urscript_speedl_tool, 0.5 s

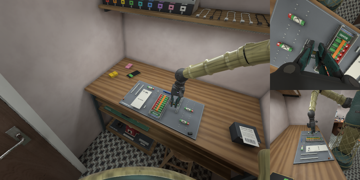R 283 701 595, -4 99 -15, -95 1 32, 15. Base. Camera 796, 0 69 72, 100 0 0

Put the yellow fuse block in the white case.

speedl(in_tool([0.137, 0.177, 0.021, -0.09, 0.15, 0.26]), a=5)
rq_move(238)
set_base([0.000, 0.000, 0.000])
